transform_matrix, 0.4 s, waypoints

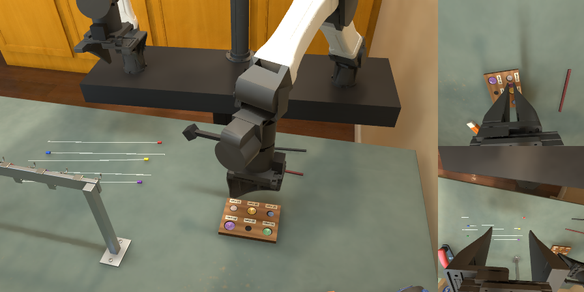R 260 -222 1005, 7 1 -100, -2 100 1, 75. L 489 68 854, 6 -2 -100, -99 11 -6, 9. Camera 980 160 1436, -72 -17 -67, -19 98 -5
right matrix: -0.997 -0.019 0.073 0.260 -0.019 1.000 0.010 -0.222 -0.074 0.009 -0.997 1.005; gripper: 0.075
left matrix: -0.114 -0.992 0.060 0.489 -0.993 0.113 -0.019 0.068 0.012 -0.062 -0.998 0.854; gripper: 0.009

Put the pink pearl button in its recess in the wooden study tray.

right matrix: -0.997 -0.018 0.074 0.260 -0.017 1.000 0.011 -0.222 -0.074 0.009 -0.997 1.005
left matrix: -0.026 -0.996 0.085 0.540 -0.999 0.024 -0.022 0.097 0.020 -0.085 -0.996 0.850; gripper: 0.005
